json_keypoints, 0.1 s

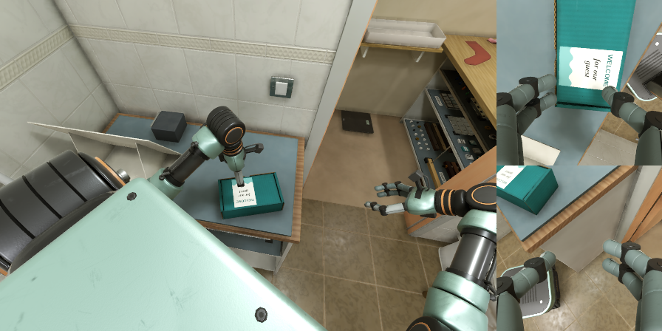R 583 -64 185, 3 69 -72, 98 -16 -12, 52, tips 0 -35 145, 12 34 146, -12 34 146. L 406 310 179, 14 -2 -99, -67 -73 -8, 50, tips 0 34 145, 12 -33 146, -12 -33 147. Base. Head 38 54. Camera 111 45 770, 46 36 -81, 61 -79 0
{"right": {"points": [580.1, -147.2, 271.2, 548.0, -58.3, 188.9, 618.5, -70.0, 180.3], "thumb": [0.0, -35.1, 145.5], "index": [11.5, 34.0, 146.5], "middle": [-11.5, 34.0, 146.2]}, "left": {"points": [388.5, 312.1, 297.5, 381.8, 283.8, 175.9, 429.2, 335.4, 181.6], "thumb": [0.0, 34.3, 145.2], "index": [11.5, -33.0, 146.5], "middle": [-11.5, -33.2, 146.5]}, "base": [0.0, 0.0, 0.000], "head": [0.662, 0.943]}

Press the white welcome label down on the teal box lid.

{"right": {"points": [580.1, -146.4, 270.8, 547.9, -57.5, 188.5, 618.6, -69.2, 179.8], "thumb": [0.0, -35.6, 145.5], "index": [11.5, 34.1, 146.4], "middle": [-11.5, 33.5, 146.2]}, "left": {"points": [376.5, 315.0, 310.8, 374.9, 286.0, 189.1, 422.5, 338.1, 196.8], "thumb": [0.0, 35.2, 145.2], "index": [11.5, -33.3, 146.5], "middle": [-11.5, -33.3, 146.6]}, "base": [0.0, -0.1, 0.000]}
